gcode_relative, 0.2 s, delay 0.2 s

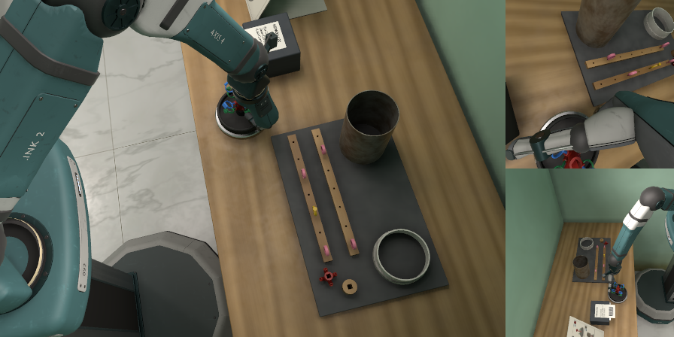R 449 294 68, -30 52 -80, 38 -70 -60, 58, tips 79 -17 102, 21 55 125, 4 56 125. Base. Camera 418 -187 945, 1 36 -93, 97 -22 -8

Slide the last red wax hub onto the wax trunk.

G91 G1 X0.0 Y0.0 Z0.0 A0.0 B0.0 C0.0 S56.0
M100 (thumb) 0.4 1.0 -0.4
